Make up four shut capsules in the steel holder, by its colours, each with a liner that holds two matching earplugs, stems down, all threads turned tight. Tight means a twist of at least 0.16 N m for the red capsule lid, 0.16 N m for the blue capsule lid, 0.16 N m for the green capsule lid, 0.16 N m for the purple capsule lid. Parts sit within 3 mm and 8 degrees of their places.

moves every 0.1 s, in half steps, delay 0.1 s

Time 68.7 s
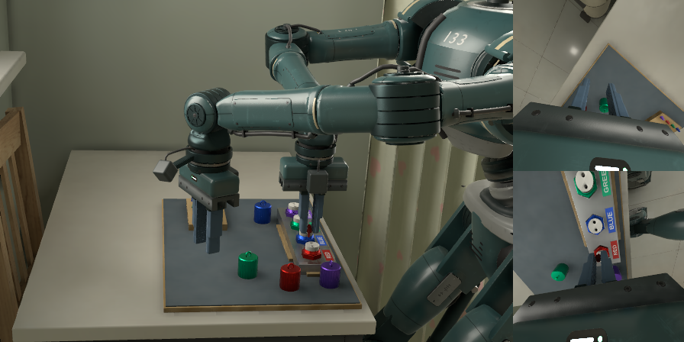C520 R530638560500600500599500513010e518572634 L486630523500600500447500585031e549561484

R501500497500500500500
hold
R500500500
hold
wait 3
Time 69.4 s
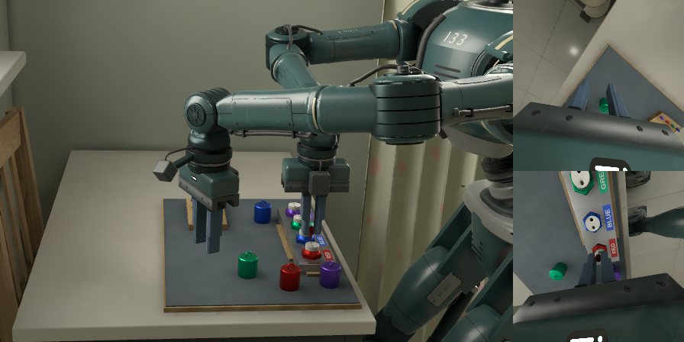C520 R530638559500600500599500513010e518572633 L486629523500600500447500585031e549561484

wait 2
R502502499
R504504498
R504506498
R502506499
R500508500
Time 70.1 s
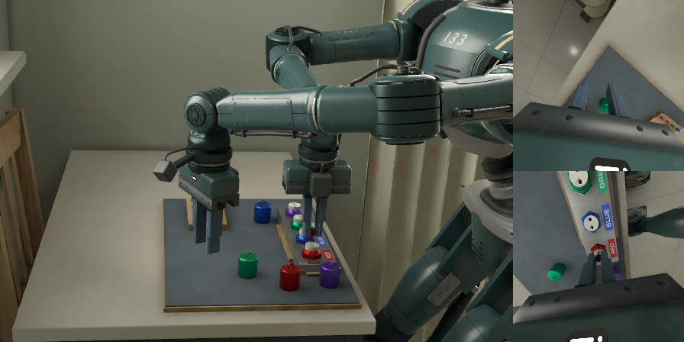C520 R531639559500600500599500513010e518573633 L486629523500600500447500585031e549561484

R500508500
R500506500
R500506500
R500510500
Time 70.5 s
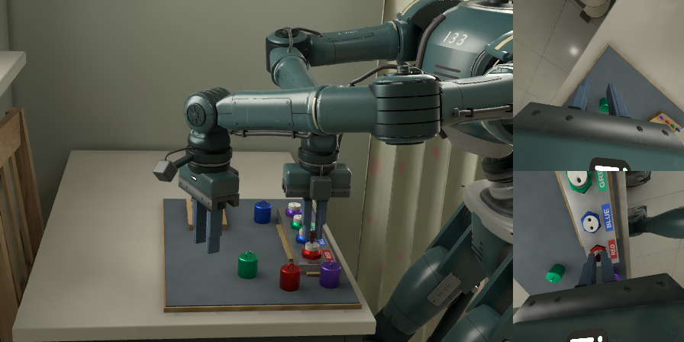C520 R531641559500600500599500513010e518574633 L486629523500600500447500585031e549561484

R500512500
R500512500
R500510500
hold
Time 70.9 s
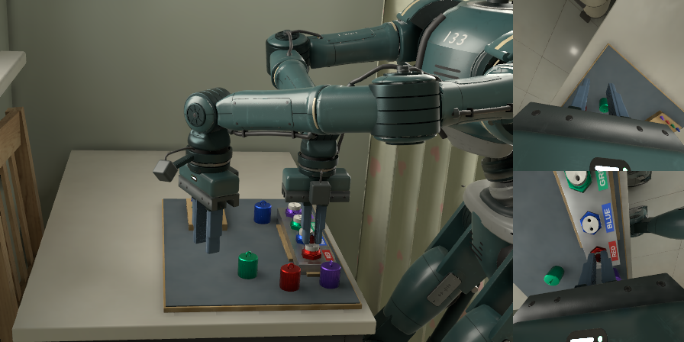C520 R531643559500600500599500513010e519575633 L486629523500600500447500585031e549561484

R500500500
hold
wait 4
R500500500500500500507
hold
